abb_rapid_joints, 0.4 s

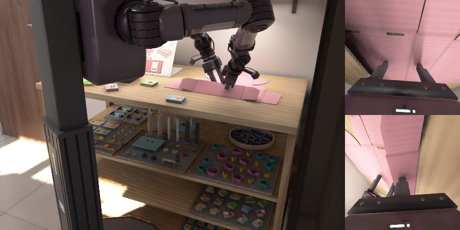R joints 97 26 -123 83 -24 11 32, 607 -8 43, 27 53 -80, -77 -39 -51, 0. L joints 93 22 -122 59 -36 26 77, 667 103 18, 20 -41 -89, 90 43 0, 79. Torso joints 729. Base. Camera -398 -963 506, 54 74 -40, 80 -59 0
T_ROB_R: MoveAbsJ [96.9,25.6,-122.8,82.8,-24.0,10.8,32.2], vmax, fine, tool0;
T_ROB_R: g_MoveTo 0.0;
T_ROB_L: MoveAbsJ [92.5,21.9,-121.7,59.5,-36.2,25.7,76.6], vmax, fine, tool0;
T_ROB_L: g_MoveTo 79.4;
Set_torso [729.1];
Set_base [0.0,0.0,0.0];

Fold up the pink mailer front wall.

T_ROB_R: MoveAbsJ [94.7,23.3,-123.1,78.4,-23.7,12.2,31.5], vmax, fine, tool0;
T_ROB_R: g_MoveTo 1.5;
T_ROB_L: MoveAbsJ [91.6,20.8,-122.2,57.6,-36.2,26.3,76.3], vmax, fine, tool0;
T_ROB_L: g_MoveTo 80.0;
Set_torso [727.8];
Set_base [-0.2,0.0,0.0];
